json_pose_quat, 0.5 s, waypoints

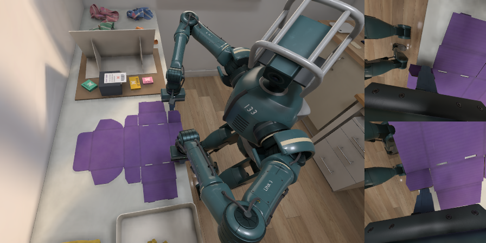R 347 -183 66, 1 6 -100, 100 -1 1, 0. L 344 104 64, -1 -6 -100, 100 -1 -1, 0. Base. Camera 475 416 815, -18 -56 -81, -98 17 10
{"right": {"position": [0.347, -0.183, 0.066], "rotation": [0.016, -0.711, -0.703, -0.023], "gripper": 0.000}, "left": {"position": [0.344, 0.104, 0.064], "rotation": [0.017, 0.710, 0.704, -0.023], "gripper": 0.000}, "base": [0.000, 0.000, 0.000]}

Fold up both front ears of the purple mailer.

{"right": {"position": [0.348, -0.131, 0.054], "rotation": [0.081, -0.706, -0.698, -0.086]}, "left": {"position": [0.342, 0.053, 0.053], "rotation": [0.081, 0.705, 0.699, -0.088]}}
